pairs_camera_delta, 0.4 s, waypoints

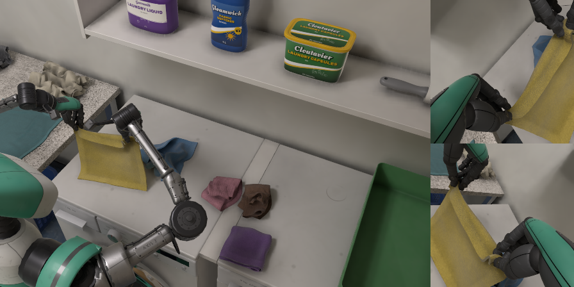R -285 -22 1416, -1 65 76, -24 -74 62, 0, tips 13 36 124, 22 51 126, 2 50 125, -13 48 122, -28 49 109. L -460 -59 1473, 3 67 74, -68 56 -47, 0, tips 17 -39 125, 22 -54 127, 4 -49 126, -13 -47 122, -27 -49 109. Base. Camera 2066, 0 -69 -72

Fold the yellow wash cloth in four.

R: position x=-21 y=-5 z=-55 rotation rx=-0.3 ry=-1.5 rz=-1.6 thumb thumb_x=+7 thumb_y=+40 thumb_z=-22 index index_x=-4 index_y=-23 index_z=-12 middle middle_x=+3 middle_y=-11 middle_z=-6 ring ring_x=+0 ring_y=+0 ring_z=+0 little little_x=+0 little_y=+0 little_z=+0 | L: position x=-19 y=-7 z=-53 rotation rx=-0.1 ry=-0.1 rz=+0.0 thumb thumb_x=+3 thumb_y=-41 thumb_z=-23 index index_x=-3 index_y=+25 index_z=-12 middle middle_x=+0 middle_y=+12 middle_z=-7 ring ring_x=+0 ring_y=-1 ring_z=+0 little little_x=+0 little_y=+0 little_z=+0 | base forward=+0 left=+0 turn_left=+0.0
